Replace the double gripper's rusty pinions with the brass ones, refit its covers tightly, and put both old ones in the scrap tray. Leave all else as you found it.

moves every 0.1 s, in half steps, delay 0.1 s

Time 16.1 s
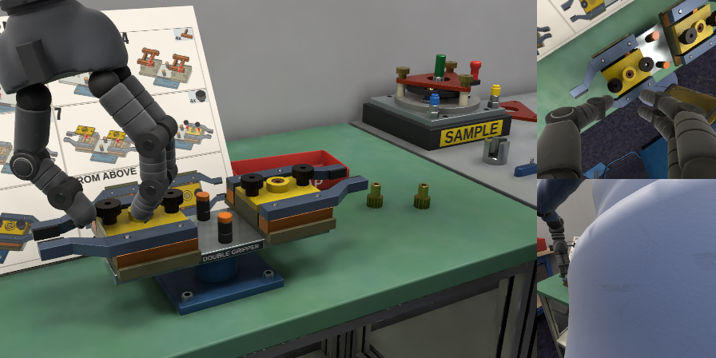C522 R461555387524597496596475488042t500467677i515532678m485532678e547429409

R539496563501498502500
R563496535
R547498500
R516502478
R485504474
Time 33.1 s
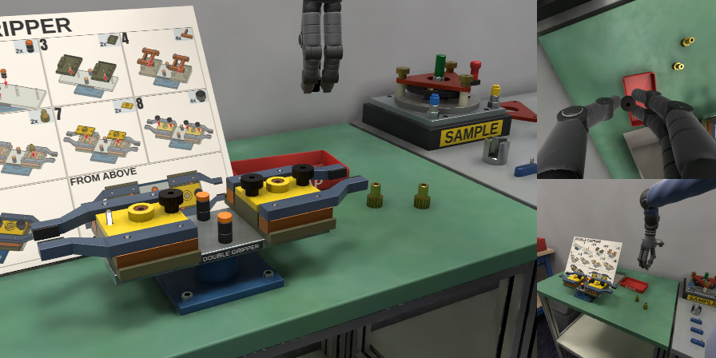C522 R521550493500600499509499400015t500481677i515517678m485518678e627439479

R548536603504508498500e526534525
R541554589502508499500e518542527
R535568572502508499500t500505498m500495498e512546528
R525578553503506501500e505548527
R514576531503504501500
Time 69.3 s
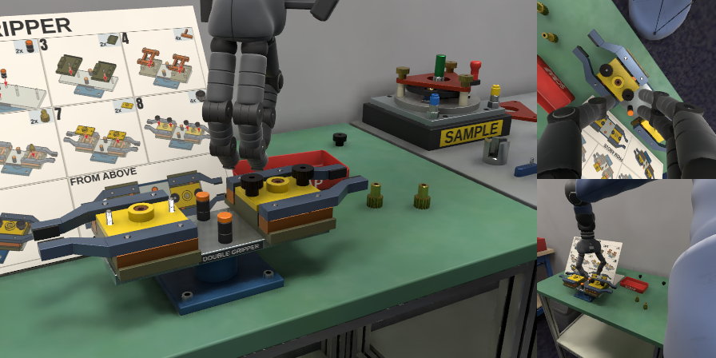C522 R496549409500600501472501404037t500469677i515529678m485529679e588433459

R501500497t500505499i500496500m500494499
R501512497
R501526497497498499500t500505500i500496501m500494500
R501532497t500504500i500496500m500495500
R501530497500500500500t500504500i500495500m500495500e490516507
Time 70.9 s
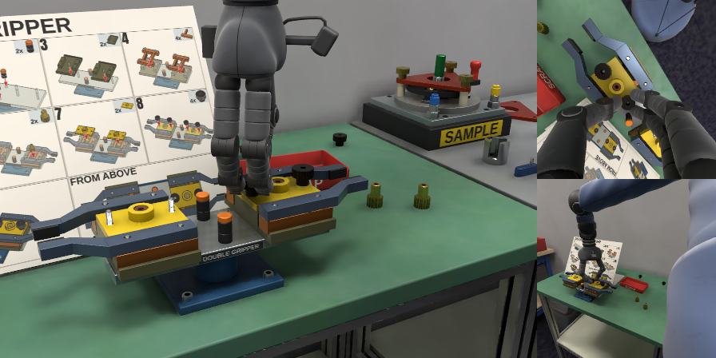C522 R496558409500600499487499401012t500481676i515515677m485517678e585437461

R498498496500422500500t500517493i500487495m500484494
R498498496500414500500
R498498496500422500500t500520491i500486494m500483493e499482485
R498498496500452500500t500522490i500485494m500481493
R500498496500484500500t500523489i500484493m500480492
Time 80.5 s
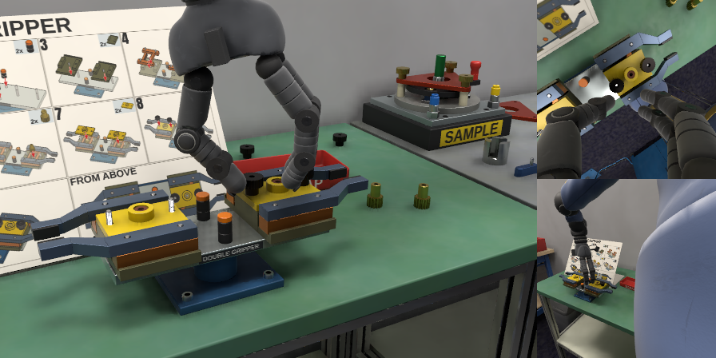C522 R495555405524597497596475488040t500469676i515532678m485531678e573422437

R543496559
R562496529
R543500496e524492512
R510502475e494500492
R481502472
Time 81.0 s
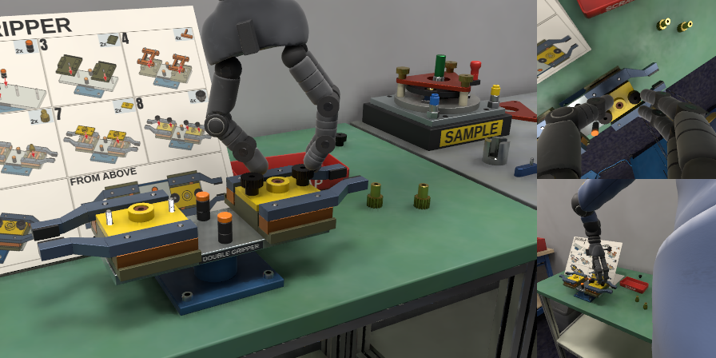C522 R505555414524597496596476488042t500467677i515532678m485531678e581420442

R468500481
R472498472
R482498460t500498500
R498498456
R511498461t500505499
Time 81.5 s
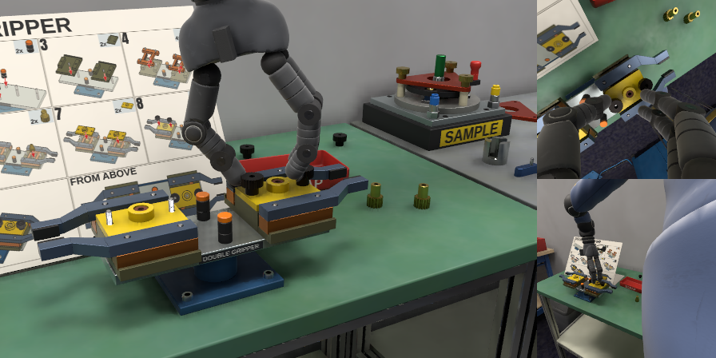C522 R498556408524597497596476487047t500462677i515532678m485531678e576422438

R525500469
R528498475t500508499
R518496473t500509499
R504494473t500508499
R496494479t500502500
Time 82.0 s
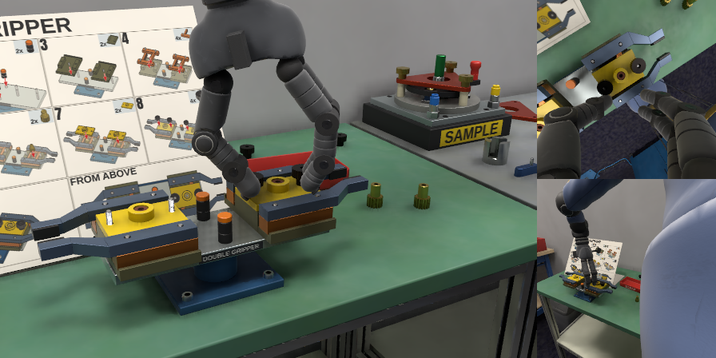C522 R503555400524597497596476488040t500468677i515532678m485531678e577421439

Rt500498500
hold
hold
R471498517e481502485
R446498539
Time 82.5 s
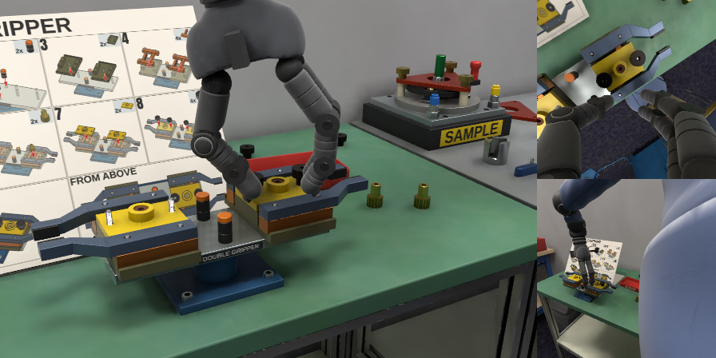C522 R502555399524597497596476488041t500467676i515532678m485531678e575421437

R460500558
R498500571
R540496560
R563496535
R547500499
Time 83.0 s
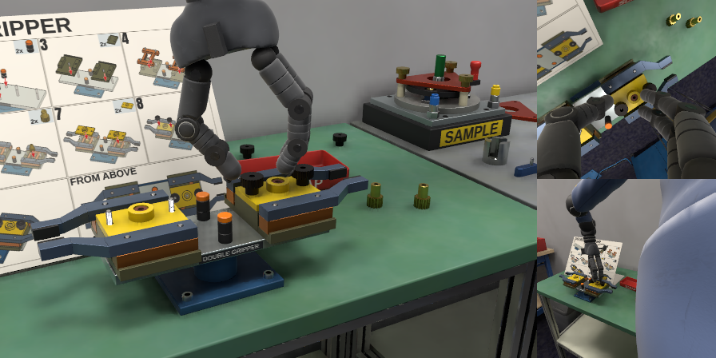C522 R501555415524597496596476488042t500467676i515532678m485531678e581421442

R514502475502500499500
R482502473
R468502481e469504478
R470500473
R480498461t500497501
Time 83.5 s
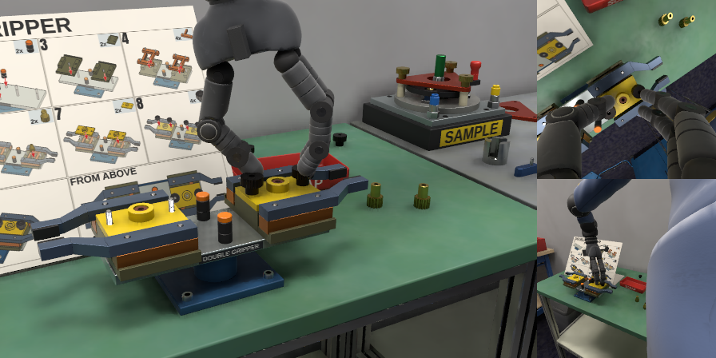C522 R501556412524597497596476487041t500468676i515532678m485531678e577421439

R495498455
R509498460t500504500
R522498469t500506499
R530498476t500507499
R520496474t500509498
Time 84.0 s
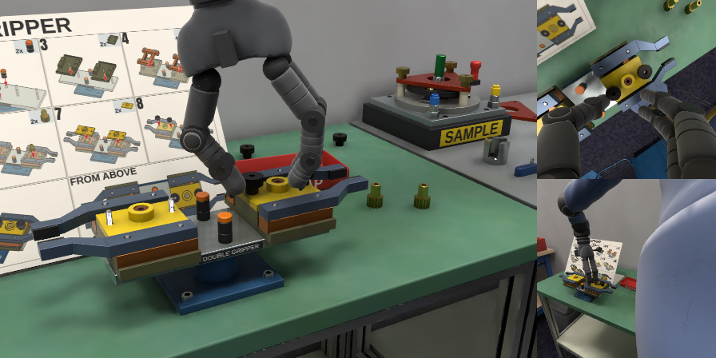C522 R501556403524597497596476488048t500461678i515532678m485531678e577421439

R501494475t500509498
R467494497t500504499
R445498528t500499500
R464500557t500497501e487506493
R499498572e515498512
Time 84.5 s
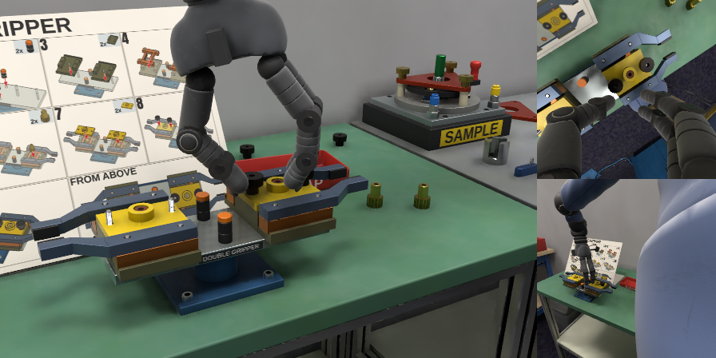C522 R495555404525597497596475488039t500469676i515532678m485531678e573422436

R541494558e540492529
R562496533e549490534
R546500501
R513502478
R482502473
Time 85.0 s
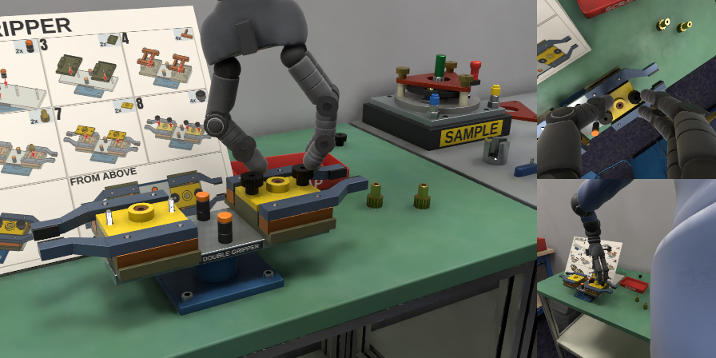C522 R505555414524597497596476488041t500467677i515532678m485531678e581420442

R469502478
R470500473t500498500
R480498461
R496498457
R510498459t500504499
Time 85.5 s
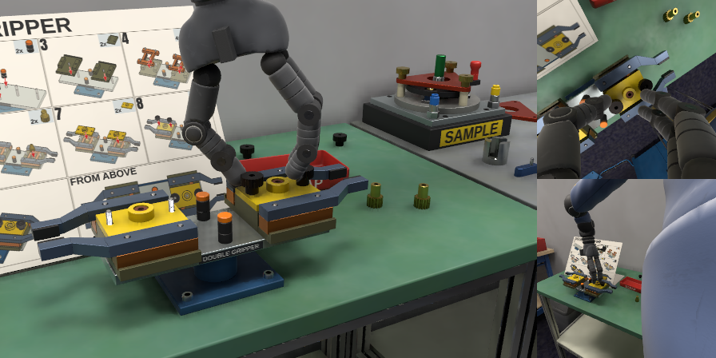C522 R498556408524597497596476487046t500463677i515532678m485531678e575421438

R524498468t500506499
R530498476t500508499
R519496475t500509499
R501494475t500509499
R467496497t500503500e474504480
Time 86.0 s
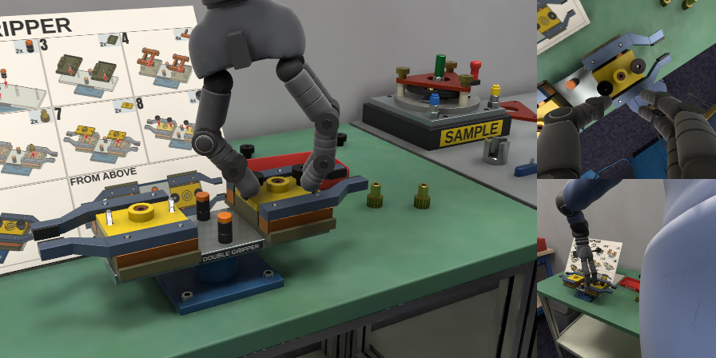C522 R503555400524597497596476488041t500468676i515532678m485531678e576421438

R447498527t500498500
R464500557
R499498572
R540496560
R562496533
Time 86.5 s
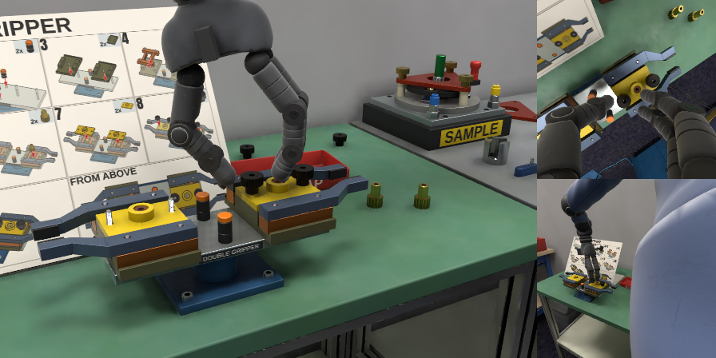C522 R497555413525597496596475488041t500467676i515532678m485531678e577421440

R547500500
R512502476e498498496
R482502473
R469500478
R470500473
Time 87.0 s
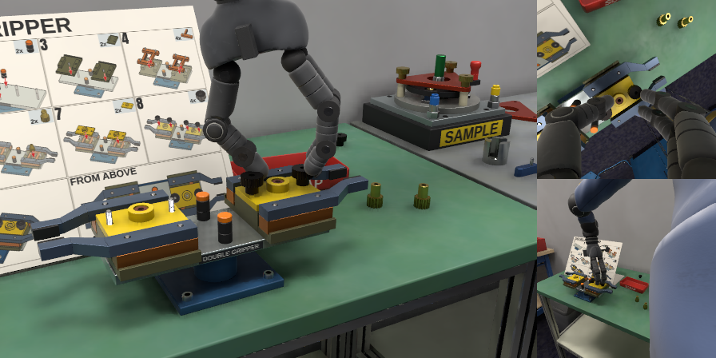C522 R503556412524597497596476487040t500469676i515532678m485531678e578421440

R480498461t500498501
R495498455t500501500
R510498459t500504500
R524498468t500506499
R530498476t500508499
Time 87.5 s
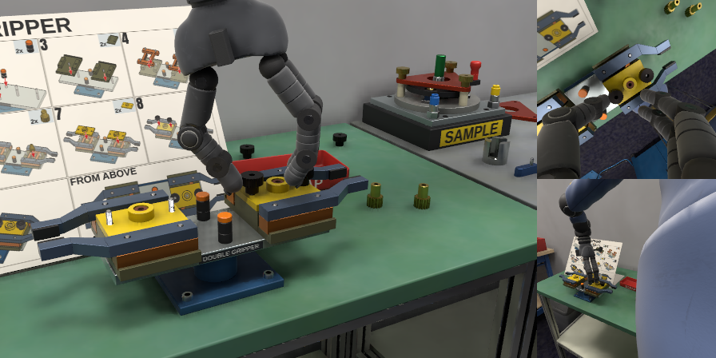C522 R500555404524597497596476488048t500461678i515532678m485531678e576421438

R519496475t500509498
R503494471t500509498
R495494478t500503499
Rt500499500
Rt500497501
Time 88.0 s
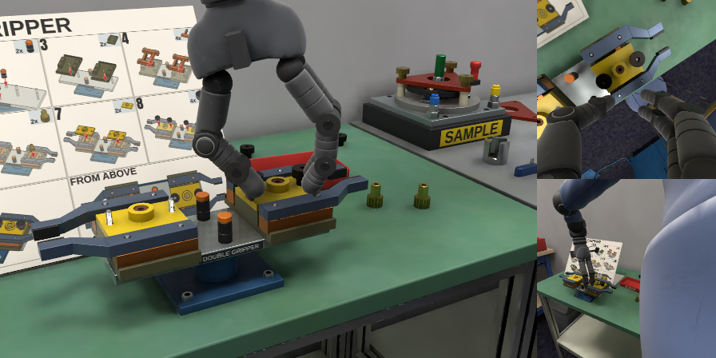C522 R502555398524597497596476488039t500470676i515532678m485531678e576421438

hold
R496498500
R472500515t500499500e483504489
R448500535e473508482
R465498558e489506497
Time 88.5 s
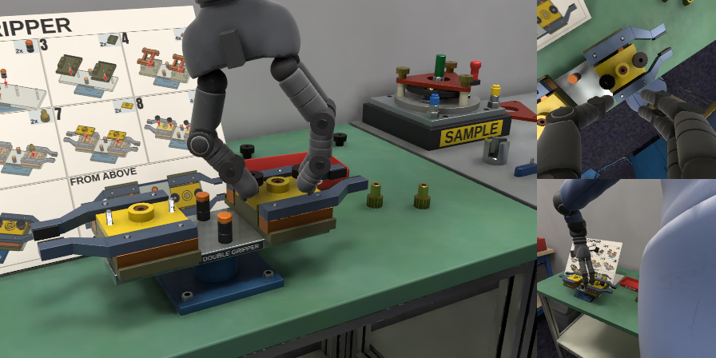C522 R498555401524597497596475488041t500467677i515532678m485531678e573422436

R499498572e516502519
R540496560e541494533
R562498533e549490535
R546500501
R513502478
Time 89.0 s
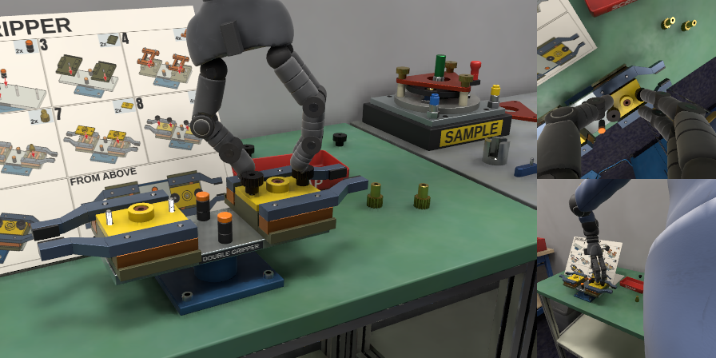C522 R504555415524597496596476488042t500467677i515532678m485531678e582420442

R482502473502500499500
R469500478
R470498473
R480498461
R496498457
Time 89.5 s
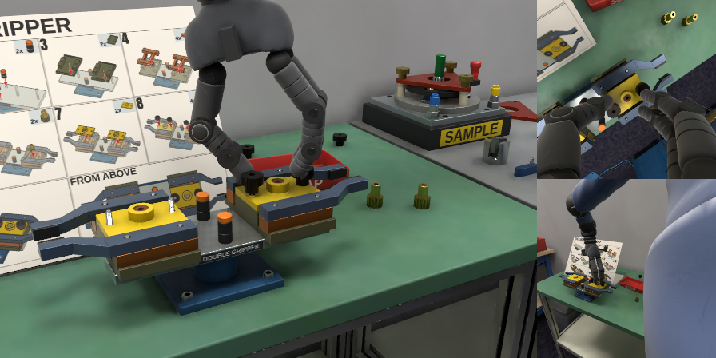C522 R499556410524597497596476487045t500464677i515532678m485531678e576421438

R510498459
R524498468t500506499
R530498476t500507499
R519496475t500509499
R501494475t500508499e493500490
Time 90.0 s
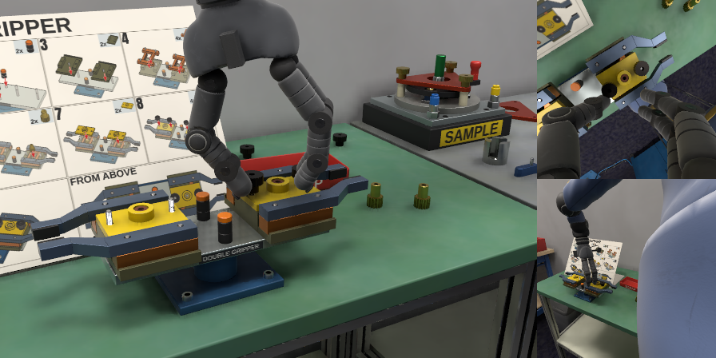C522 R503555401524597497596476488044t500465677i515532678m485531678e577421439

R467496497t500503500e477504482
R447498527t500498500e470510481
R463500559e488508499
R499498572e516502519
R540496560e540494534
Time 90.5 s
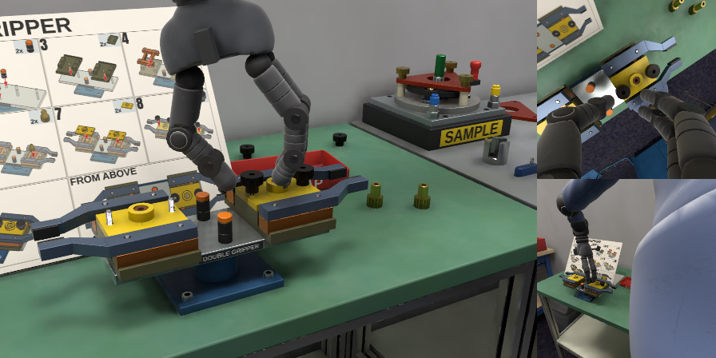C522 R495555409525597497596475488041t500468677i515532678m485531678e575422437

R562496533e549492535
R547500500e531496520
R515502477e501502502
R482502473e477506489
R467500479e469508484
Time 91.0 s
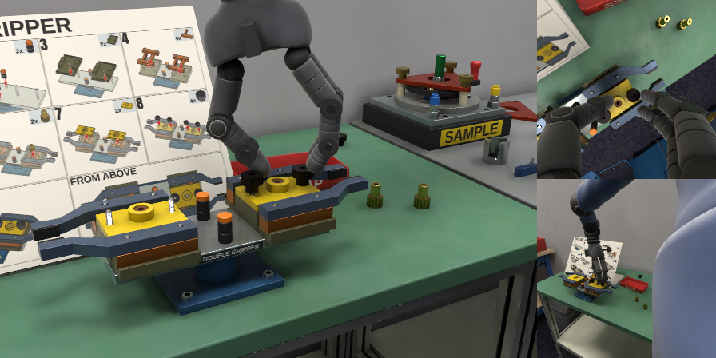C522 R504555413524597497596476488041t500468676i515532678m485531678e580420441

R470500473e472508485
R480498461t500498501e478508487
R496498457t500501500e486506494
R510498459t500504499e495504498
R522500469t500506499e505500506
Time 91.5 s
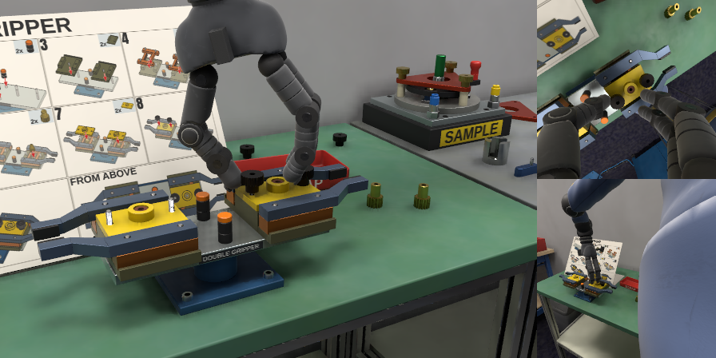C522 R499555406524597497596476487047t500462678i515532678m485531678e576421437

R528500476t500507499
R519496475t500507499
R499494476t500505499
R467494497t500501500
R447498527t500498500
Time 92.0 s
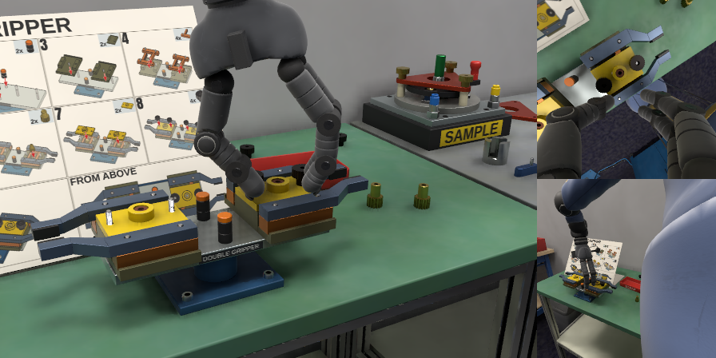C522 R502555400524597497596476488039t500469676i515532678m485531678e575421436

R464500557
R500500574e515500517
R540496560e542492530
R562496533e551490534
R547500499e529496521
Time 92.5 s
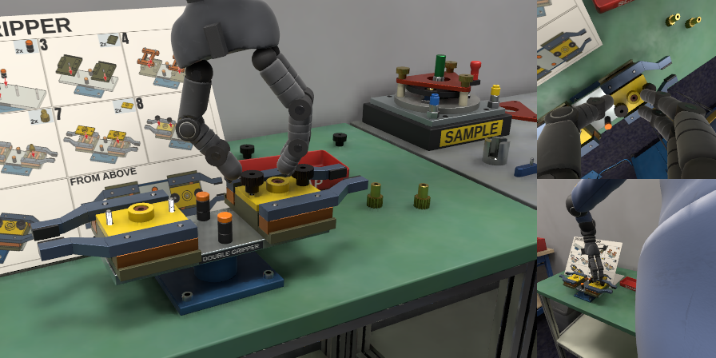C522 R501555415524597497596476488042t500467676i515532678m485531678e581420441

R512502476e499502503
R482502473e477506489
R469500480e471508483
R471500474e472508485
R479500464t500496501e475508486
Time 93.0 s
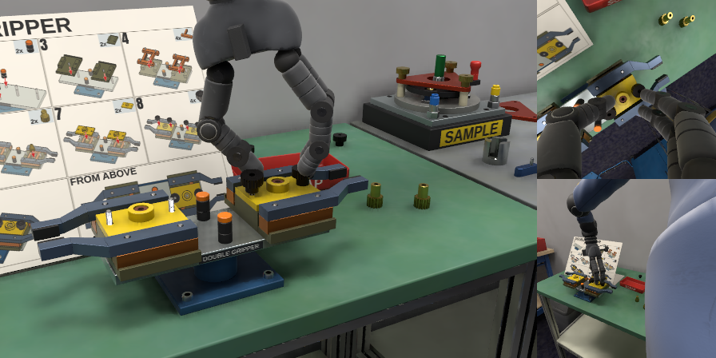C522 R501556412524597497596476487040t500469676i515532678m485531678e577421439

R495498455t500499501
R509500457
R523500470t500504500
R529500478t500505500
R519496475t500506499
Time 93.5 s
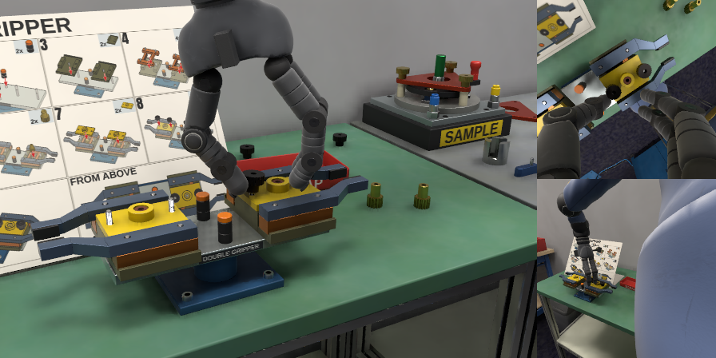C522 R501555403524597497596476488046t500463678i515532678m485531678e577421438

R498494474t500505499
R467496497t500502499
R445498524t500499500
R457500540e481508489
R485498541501508502500e502504508
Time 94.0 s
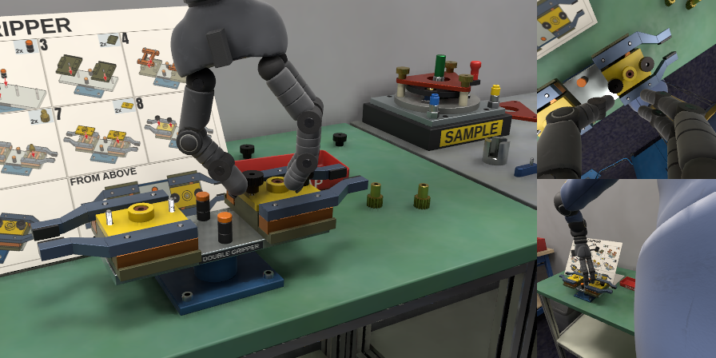C522 R495555404524597497596475488041t500468677i515532678m485531678e572422435

R504498525504538507500e529520553
R506500508505572513500e547542588
R506502504507586514500e551548591
R504500500509586513500
R501498497507560510500
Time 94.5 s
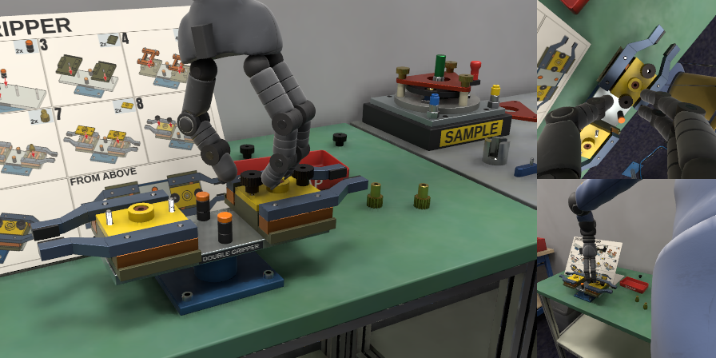C522 R495556409513599491578485439042t500467677i515532678m485531678e583430454

R500498496502526504500
R499498494500506500500
hold
Rt500502500i500498500m500498500
R502498499503526501500t500505500i500495500m500494500e508506512
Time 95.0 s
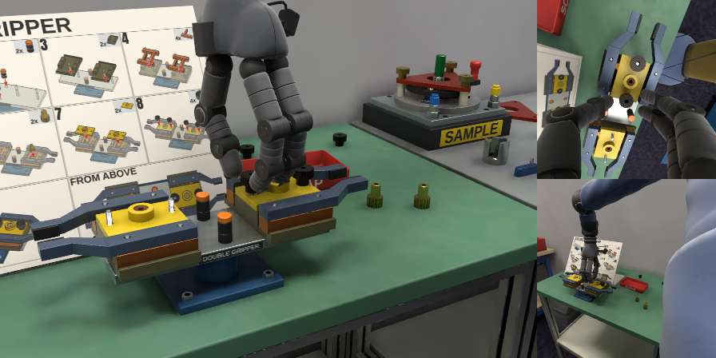C522 R495556408508599491565488425042t500467677i515532678m485531678e585432456

R504500500506564504500t500505500
R504502498510586506500t500505500i500495500m500494500
R504502498511592503500t500505500i500495500m500494500e506522521
R502504495510570502500t500505500i500495500m500494500
R499508494512534501500t500505500i500495500m500494500
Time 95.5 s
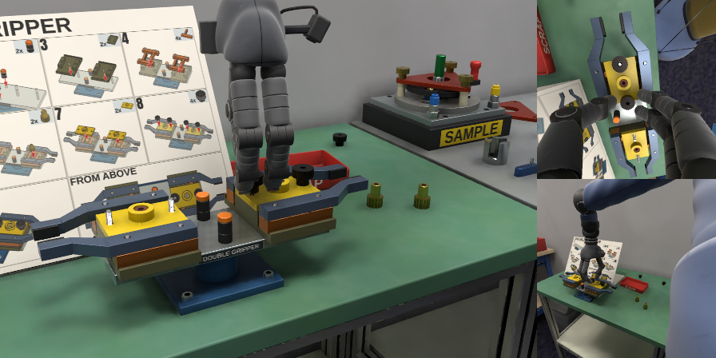C522 R496556409501600494514494401029t500473677i515526678m485524678e588436461

R500508496509508500500t500505500i500495500m500494500
Rt500505500i500495500m500494500
Rt500505500i500495500m500494500
Rt500500499i500495500m500499500
Rt500499499i500495500
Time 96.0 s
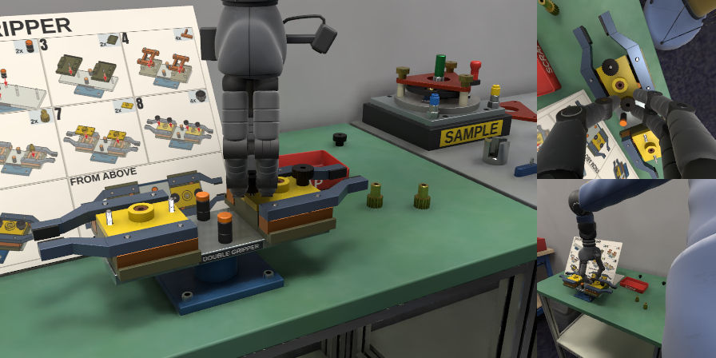C522 R496558409500600499499499400015t500480677i515518678m485518679e586436460

Ri500498500
R498498496502494499500t500505499i500499499m500494498
R499496498502482499500t500509498i500498498m500492497
R499494498500470500500t500508499i500498499m500493498
R500492496500460500500t500507498i500497499
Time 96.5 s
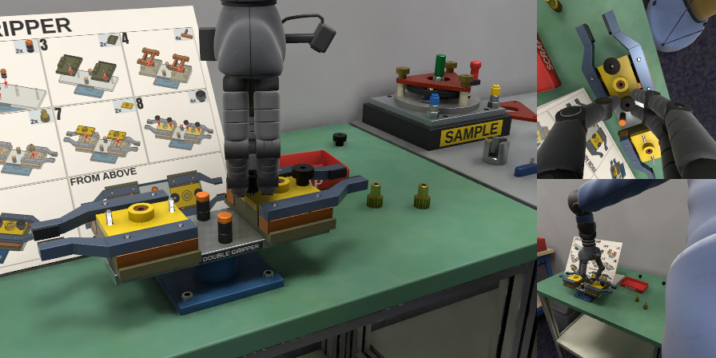C522 R496558409501600500508500400014t500480676i515516678m485517679e585435459

R500490496500460500500i500496499m500493498
R500486496500468500500t500507497m500492497e504484491
R499480498500480500500t500508497i500495498m500491497
R501474497
R500480496t500505498i500497498m500492497
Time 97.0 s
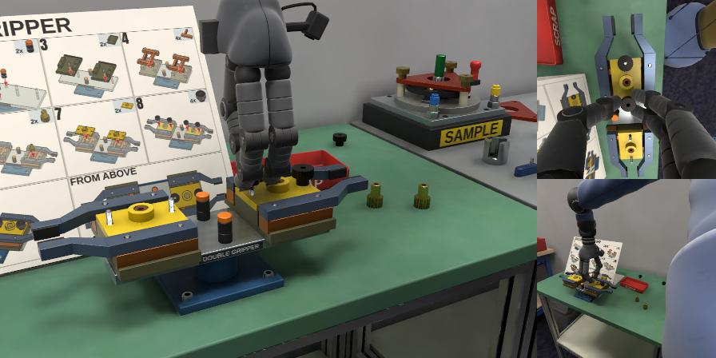C522 R495555409500600500535500406013t500481677i515516678m485518679e587431457

Ri500497499
R499496498
Rt500506498m500493498
hold
R505494504i500498499
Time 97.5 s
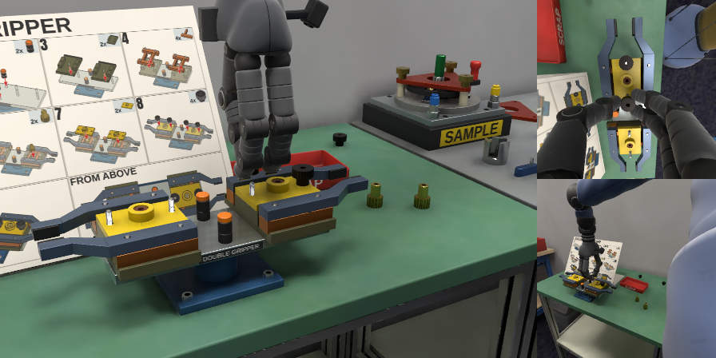C522 R495553409500600500535500406014t500480677i515516678m485517679e587430456

R511486517500502500500t500505499m500494498
R520482539500506500500
R532484562500508500500i500498500e552498527
R542488582500508500500e565500534
R549490596502510499500e572506540
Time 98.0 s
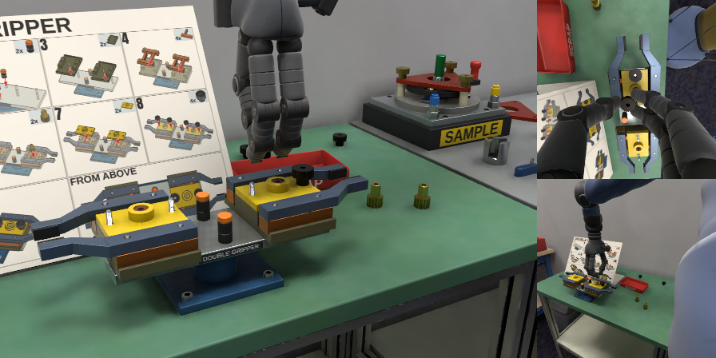C522 R501550420500600500531500405014t500480677i515517678m485517679e599429462

R551492604502510499500t500505498e575510541
R553496608502510499500e577510537
R553496608502512499500e575510533
R555496607502512499500t500506498i500497499e572512531
R554498605502510499500m500493498e568514528
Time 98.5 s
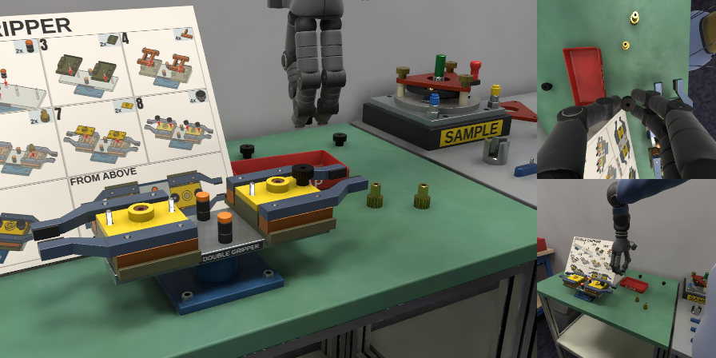C522 R515549449500600499521499402014t500480677i515517678m485517679e620432472

R554500605502510499500e563516526
R553506608502510499500e558520526
R552512606502510499500t500505498m500494498e553522525
R553524603502510499500t500506498m500493498e549528525
R550534598504510498500e542534526
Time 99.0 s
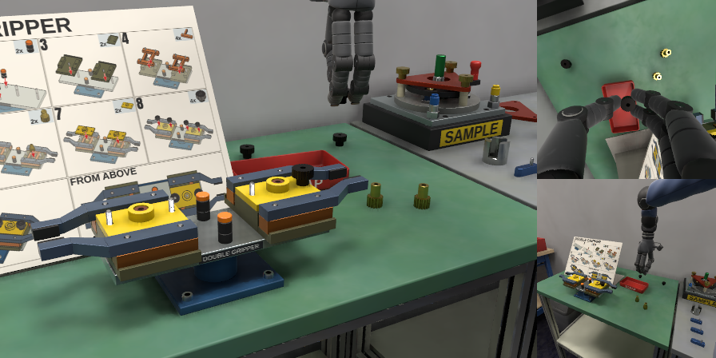C522 R530552479500600499512499401014t500480677i515516678m485517679e637437478

R546548591504512498500e532540527
R538562575502510499500e521544528
R527572553502508499500
R517574534503508501500e509566536
R508568516503506501500e507572537
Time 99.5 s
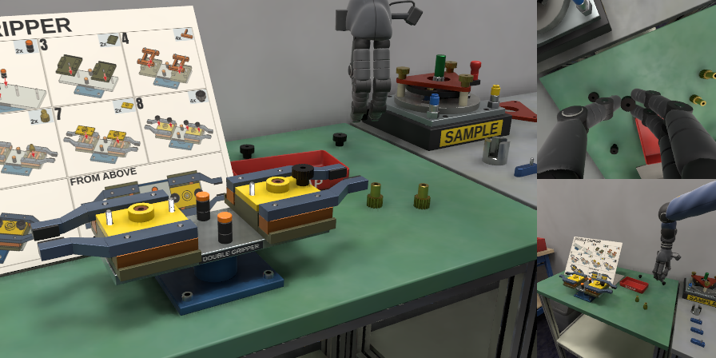C522 R541568500501600499503499400014t500481677i515516678m485517679e643450486

R505558506
R502544499t500504499i500498499m500494498
R500526496
R500516496
R499508498
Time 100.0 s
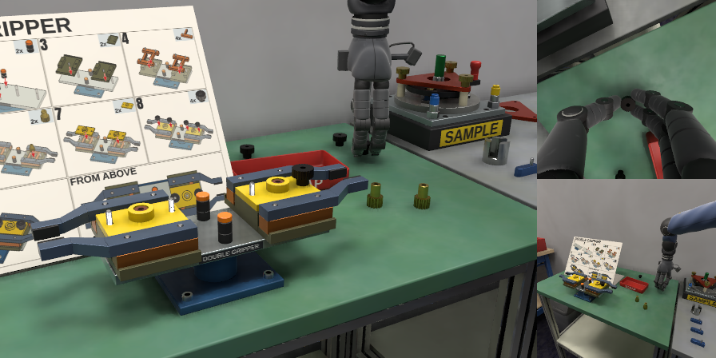C522 R542581502500600500501500400014t500480677i515516678m485517679e643458490

hold
R501500497t500505498m500495498
Rm500494498
Rt500506498i500498499
hold
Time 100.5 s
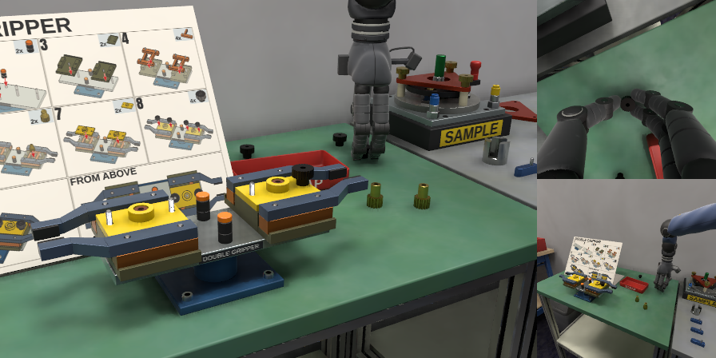C522 R542582502500600500501500400014t500480677i515516678m485517679e643459490

Rt500503499i500499500m500497499
R499498498t500499500i500500501m500499500
R499496498t500498500i500502500m500502500
R500492496t500497500i500503500m500503500
R500486496t500497500i500504500m500504500
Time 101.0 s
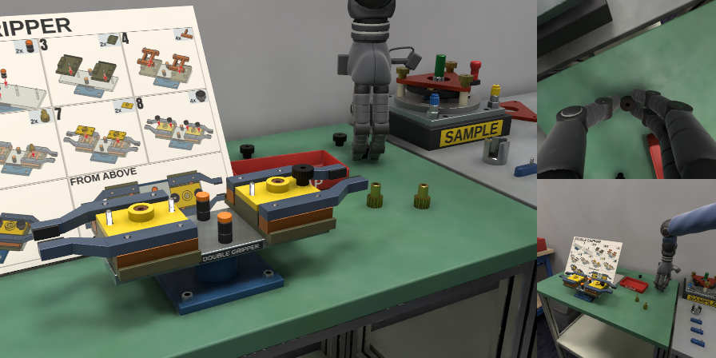C522 R542582502500600500501500400017t500478677i515517678m485518679e643459490

R501476497t500493500i500508500m500509500
R498460496t500492500i500510500m500510500
R497444495500498500500t500494499m500508499
R495426487500494500500e503462483
R490406471500490500500e499450476
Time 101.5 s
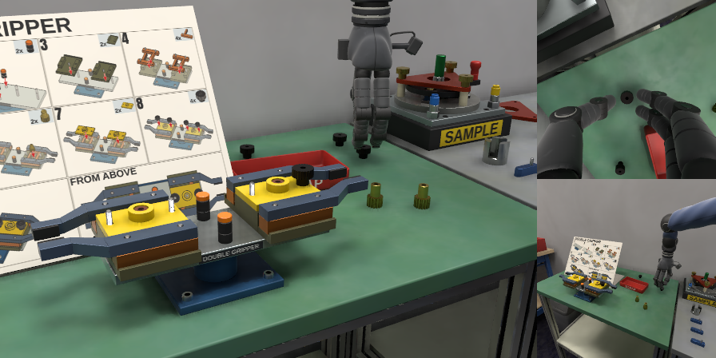C522 R541573501500600500502500400036t500470677i515528678m485528678e645453488

R482400446502488499500e491448473
R473410424501488497500e482452473
R465428405499488498500e471458474
R461448392499488498500e463466476
R459466384499488498500e456474480
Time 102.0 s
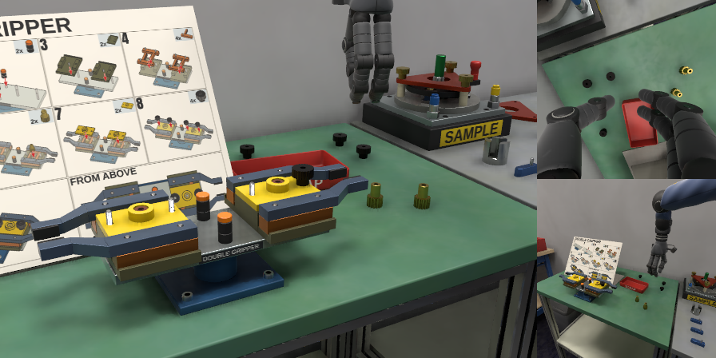C522 R535550483500600501513501401037t500469676i515529678m485529678e640439480

R457478381498488501500e451480483
R457486381498488501500e446484483
R456494379497488499500e439488482
R456500379497488499500e435492482
R456500379498488501500e431492479
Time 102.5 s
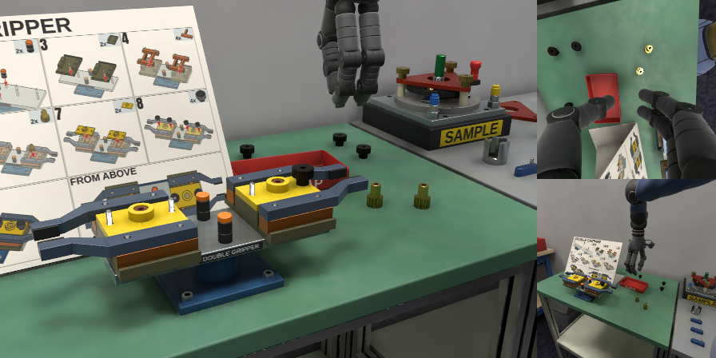C522 R523546452500600501524501403037t500469676i515529678m485529678e624433473

R459502389498488501500e435494479
R462504394498488501500e437498478
R467504409498490501500e443500482
R473504422498490501500e452502484
R479506437498492501500e461506489
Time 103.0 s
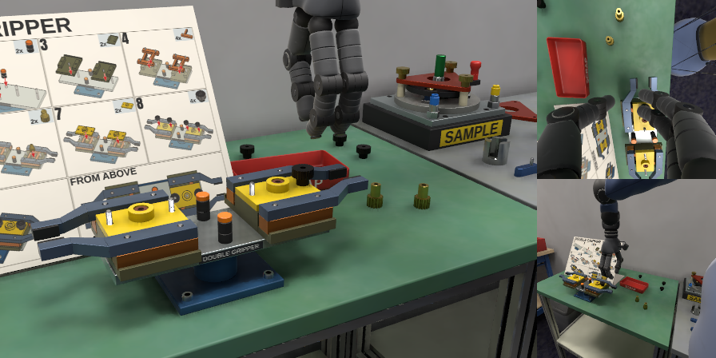C522 R513547425500600501534501406037t500469676i515529678m485529678e607430466

R484510452e468510494
R489508470e479508499
R495504487
R499500494
hold
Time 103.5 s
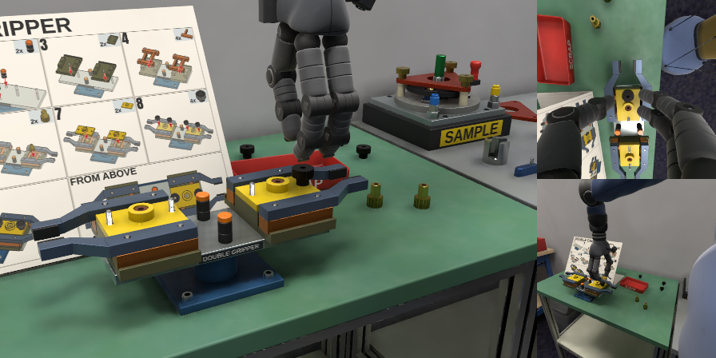C522 R510549416500600500537500407037t500469676i515529678m485529678e602431465

hold
R499510498t500504500i500495500m500495500
R499524498
R498530496t500504500i500495500
R500530496t500504500i500495500m500495500
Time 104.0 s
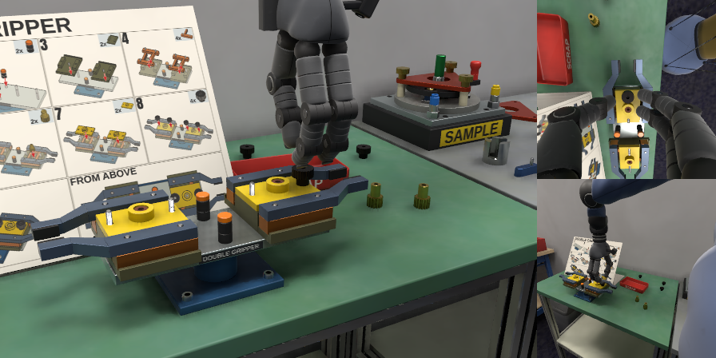C522 R510552416500600500537500407032t500472676i515526678m485526678e601433466

R501522497t500504500i500495500m500495500
R501514497t500504500i500495500m500495500
Rt500504500i500495500m500495500
Rt500504500i500495500m500495500
Rt500504500i500495500m500495500
